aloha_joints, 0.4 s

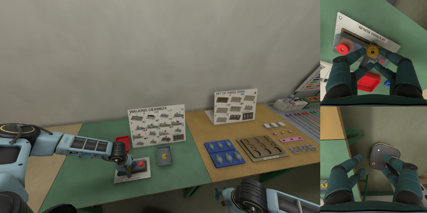R joints 52 76 -100 133 -132 65 49, 261 -255 128, -1 0 -100, -95 -32 0, 41, tips 19 -29 131, 19 28 131, -19 28 131, -19 -29 131. L joints 73 61 -121 118 -126 57 -153, 329 254 96, 3 3 -100, -73 69 0, 27, tips 18 20 130, 19 -23 131, -19 -7 127, -19 7 127. Torso joints 831. Base. Camera 136 16 779, 74 15 -66, 20 -98 0
[1.270, 1.072, -2.103, 2.054, -2.206, 0.992, -2.665, 0.24, 0.018, 0.020, 0.130, 0.019, -0.023, 0.131, -0.019, -0.007, 0.127, -0.019, 0.007, 0.127, 0.912, 1.322, -1.753, 2.322, -2.302, 1.129, 0.862, 0.37, 0.019, -0.029, 0.131, 0.019, 0.028, 0.131, -0.019, 0.028, 0.131, -0.019, -0.029, 0.131, 0.831, 0.000, 0.000, 0.000]

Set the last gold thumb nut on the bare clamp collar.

[1.135, 1.108, -1.965, 2.069, -2.203, 1.072, -1.706, 0.33, 0.018, 0.026, 0.130, 0.019, -0.026, 0.131, -0.019, -0.024, 0.130, -0.019, 0.024, 0.130, 0.911, 1.320, -1.754, 2.319, -2.303, 1.127, 0.862, 0.37, 0.019, -0.029, 0.131, 0.019, 0.029, 0.131, -0.019, 0.029, 0.131, -0.019, -0.029, 0.131, 0.831, 0.000, 0.000, 0.000]
